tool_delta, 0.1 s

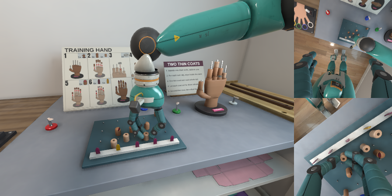R -1 231 302, 0 100 1, -96 0 29, 10, tips 0 -15 146, 12 12 147, -12 12 147. L -95 -142 228, 0 100 0, 88 0 47, 126, tips 0 75 145, 12 -74 147, -12 -74 147. Base. Head -28 22. Camera 264, 0 38 93, 100 0 0

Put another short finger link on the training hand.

R499500499500500500490t500509496i500494497m500496497 L500500500 B500500500 E499500
